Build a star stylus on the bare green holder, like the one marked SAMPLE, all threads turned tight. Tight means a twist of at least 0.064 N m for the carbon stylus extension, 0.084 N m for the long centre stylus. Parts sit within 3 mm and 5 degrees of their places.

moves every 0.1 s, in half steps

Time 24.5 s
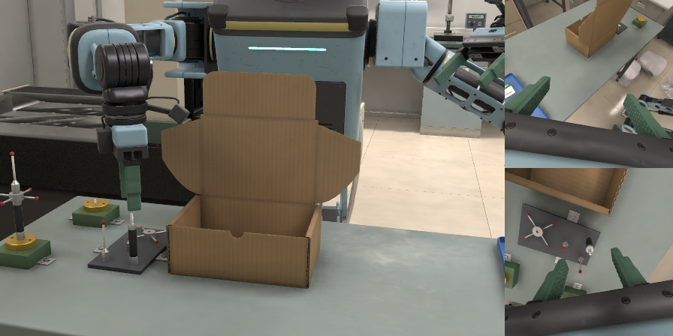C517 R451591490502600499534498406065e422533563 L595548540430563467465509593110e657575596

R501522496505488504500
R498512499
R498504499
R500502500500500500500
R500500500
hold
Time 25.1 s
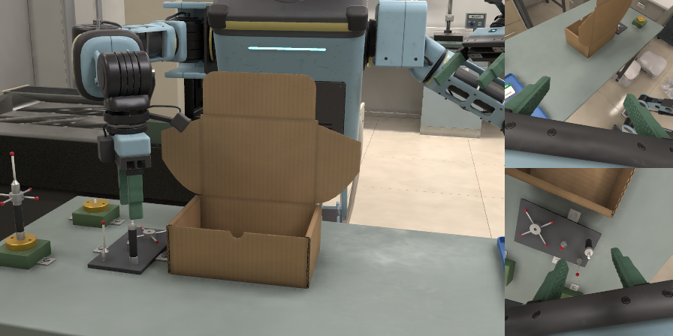C517 R451594489501600501537500407065e425534561 L595548540430563467465509593110e657575596

R500512500500500500460
R500536500
R500550500
R500546500
R500538500
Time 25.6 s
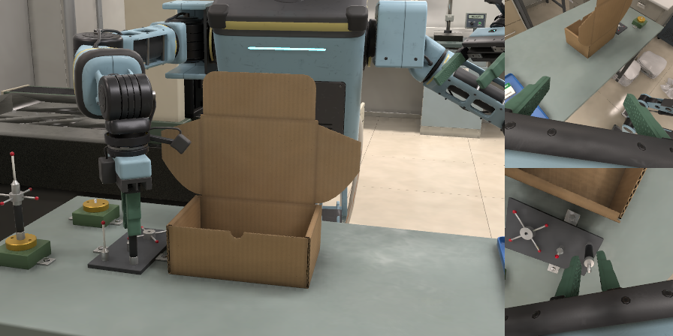C517 R451603490501600501537500407025e425539561 L595548540430563467465509593110e657575596

R500528500
R500518500
hold
hold
hold
R500498500500500500475
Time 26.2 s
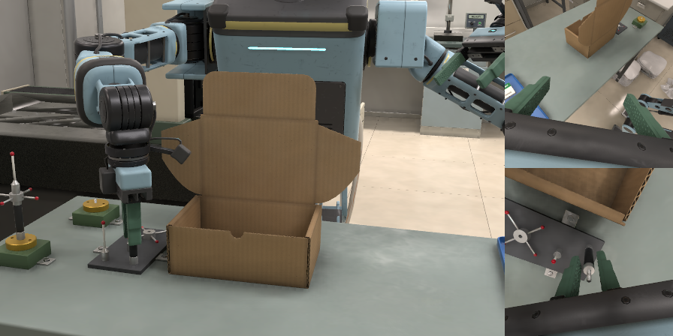C517 R451607490501600501537500407025e425541561 L595548540430563467465509593110e657575596

hold
R500500500
hold
R500494500
R500482500
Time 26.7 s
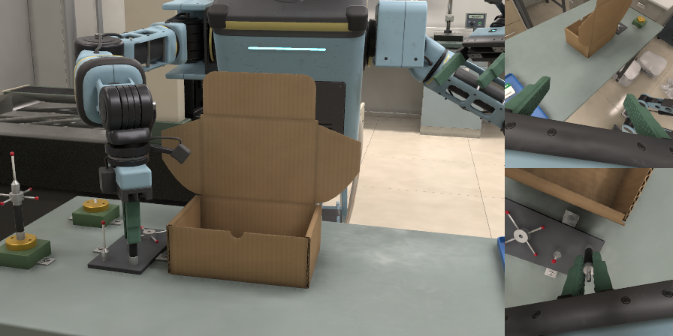C517 R451606490501600501537500407013e425541561 L595548540430563467465509593110e657575596

R498462506500496497500
R493446518502490491500
R481444536503478481500
R468450557500466472500
R460462573500456469500
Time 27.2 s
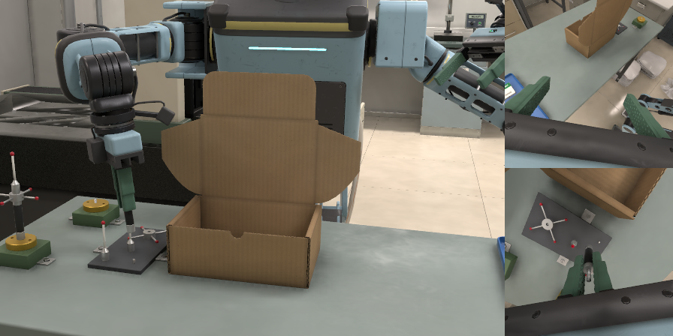C517 R448593497513599502551495414013e413536568 L595548540430563467465509593110e657575596

R458476582499450470500
R457490586496448483500
R454502589493444502500e438496565
R454508589492442516500
R454506589489442522500
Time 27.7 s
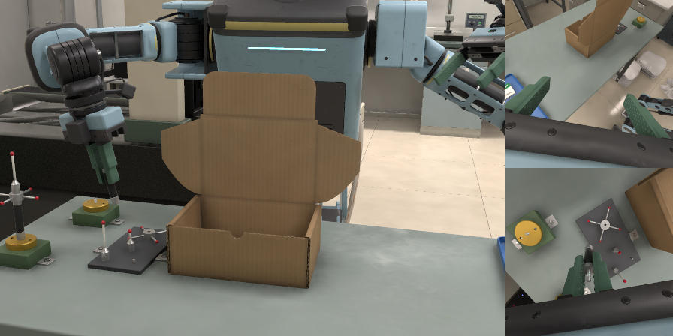C517 R436590520519598506586487450013e394537587 L595548540430563467465509593110e657576596

R457502584489444519500
R460500573490448515500
R466504563493454512500
R472506552495460509500
R478512542498466506500
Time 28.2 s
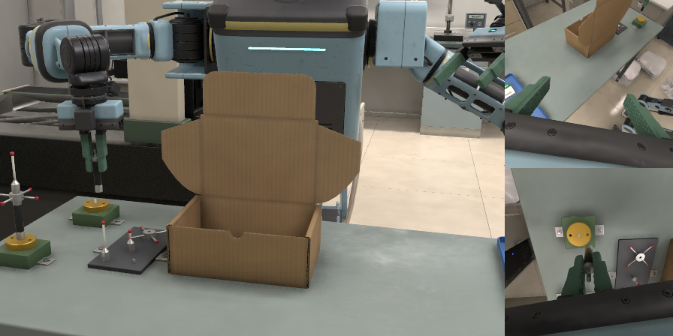C517 R426591540504600502600496496013e384536604 L595548540430563467465509593110e657575596

R485518527499476504500
R491518514499484504500
hold
hold
R500500500
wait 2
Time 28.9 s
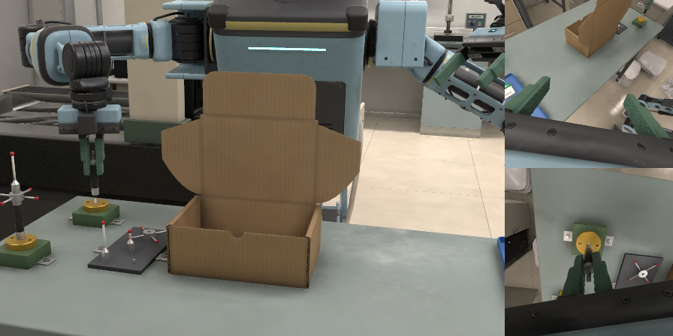C517 R424594544501600501600499509013e383537608 L595548540430563467465509593110e657575596

R499504502500498500500
R499508502
R500510500
R500512500
R501512498
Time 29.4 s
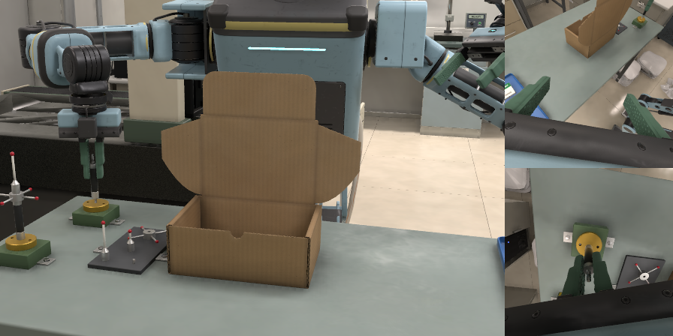C517 R424596544501600501600499510013e383538608 L595548540430563467465509593110e657575596

R501510498
R500508500
R500506500
hold
hold
R500504500500548500500e500494500
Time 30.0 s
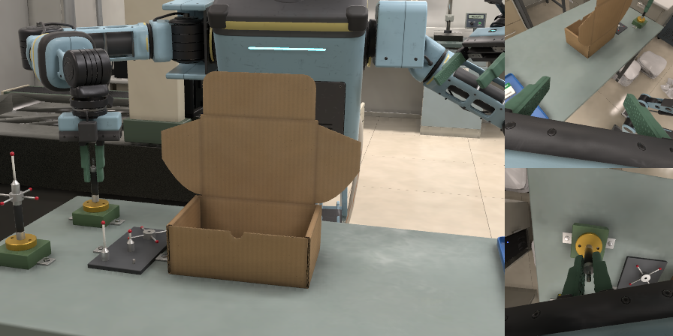C517 R424597544501600501600499510013e383538608 L595548540430563467465509593110e657575596

R500504500498598499500
R500506500498616499500
R500506500498618499500
R500506500497618497500e498500506
R500506500497614497500
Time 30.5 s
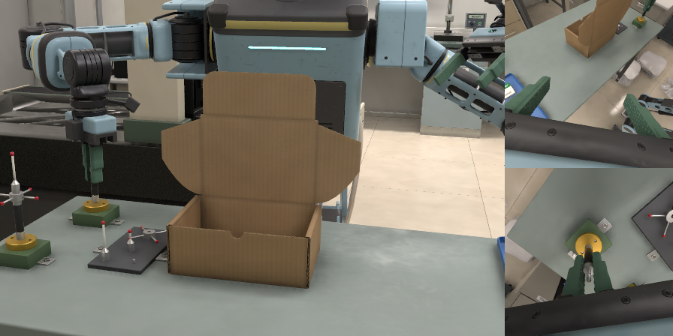C517 R424597544501600500560500420013e383538608 L595548540430563467465509593110e656575596

R500506500497612497500
R500506500497612497500
R500506500497614497500e499498504
R500506500497614497500
R500506500497614497500
